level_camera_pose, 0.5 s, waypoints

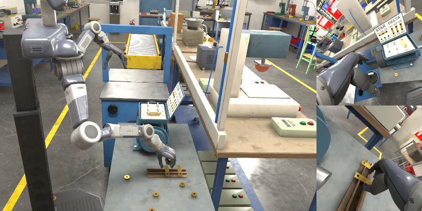R 88 841 1099, 2 100 0, 100 -3 6, 20, tips 15 22 125, 15 71 126, 7 44 74, -10 40 66, -21 39 59. L -219 450 1462, 0 100 0, -93 0 -37, 96, tips 15 12 123, 21 -106 124, 4 -106 125, -13 -107 122, -28 -104 102. Base. Camera 1631, 2 42 91, 100 -5 0
R522710525502600500600497506020t500500500i500500500m500500500r500500500l500500500 L445612615500600500407500463096t500500500i500500500m500500500r500500500l500500500 B500500500

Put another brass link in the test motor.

R522716525503600500600497506009t500508500i500492500m500500501
